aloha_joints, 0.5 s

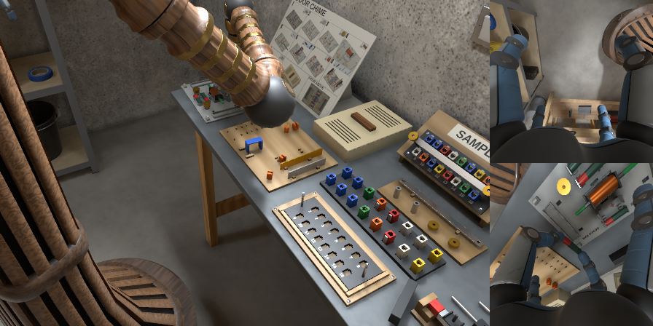R joints 41 40 -83 98 41 -99 73, 628 -105 71, 1 3 -100, 90 -43 -1, 46, tips 0 -32 179, 132 0 168, 0 34 179, -132 0 168. L joints 3 75 94 125 -75 -96 -15, 293 654 277, 0 0 -100, 39 -92 0, 195, tips 0 110 179, 110 0 179, 0 -110 179, -110 0 179. Torso joints 532. Base. Camera -300 -780 788, 61 43 -66, 57 -82 0
[0.047, 1.304, 1.636, 2.188, -1.312, -1.672, -0.264, 1.00, 0.000, 0.110, 0.179, 0.110, 0.000, 0.179, 0.000, -0.110, 0.179, -0.110, 0.000, 0.179, 0.720, 0.698, -1.443, 1.705, 0.717, -1.726, 1.281, 0.23, 0.000, -0.032, 0.179, 0.132, 0.000, 0.168, 0.000, 0.034, 0.179, -0.132, 0.000, 0.168, 0.532, 0.000, 0.000, 0.000]

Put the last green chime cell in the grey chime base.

[0.048, 1.305, 1.634, 2.188, -1.314, -1.673, -0.264, 1.00, 0.000, 0.110, 0.179, 0.110, 0.000, 0.179, 0.000, -0.110, 0.179, -0.110, 0.000, 0.179, 0.465, 0.607, -1.165, 1.583, 0.552, -1.777, 2.149, 0.16, 0.000, -0.028, 0.177, 0.132, 0.000, 0.168, 0.000, 0.028, 0.177, -0.132, 0.000, 0.168, 0.532, 0.000, 0.000, 0.000]
